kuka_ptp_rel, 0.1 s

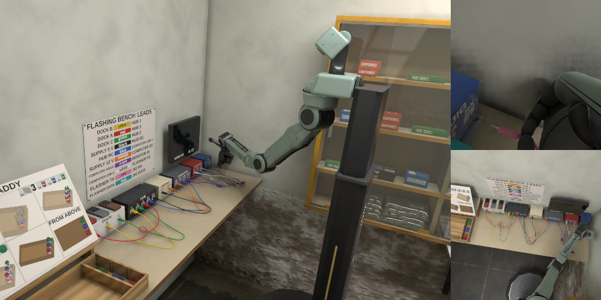R joints 23 36 65 -26 -75 72, 729 -349 44, 27 5 -96, 3 -100 -5, 0, tips 22 45 129, 25 63 131, 8 54 79, -14 50 70. Torso joints 604. Base. Camera -286 1391 817, 47 -83 -31, -85 -51 7

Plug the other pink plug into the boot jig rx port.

PTP_REL {A1 -0.12, A2 1.09, A3 -2.39, A4 -0.22, A5 1.12, A6 0.76}
GRIP(0.2)
